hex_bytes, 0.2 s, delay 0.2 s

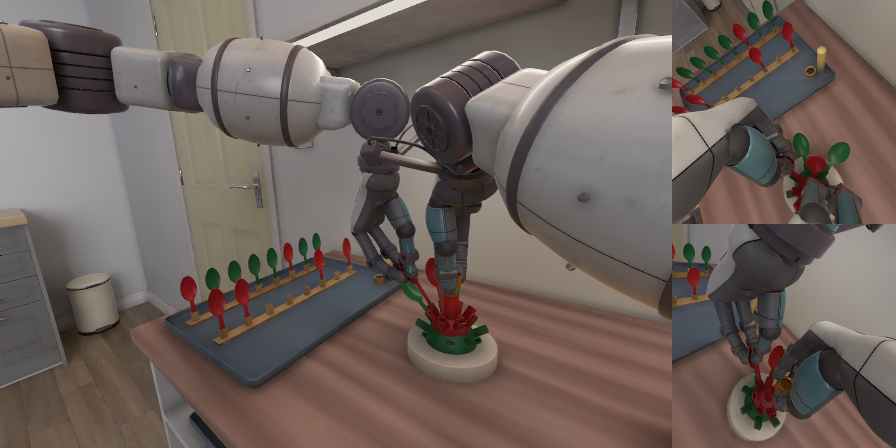R 155 192 452, 0 100 0, 39 0 92, 17, tips 21 38 153, 34 73 154, 8 76 154. L 99 201 503, 40 87 -30, 60 -49 -63, 0, tips 22 -50 152, 34 -63 154, 9 -63 153. Base. Camera 323, -2 23 97, 100 7 0

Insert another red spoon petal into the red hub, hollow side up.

800800800800800800FB280080080080080080080080080080280B854800800800FED7F980F80A7FF8117FA800800800800800800
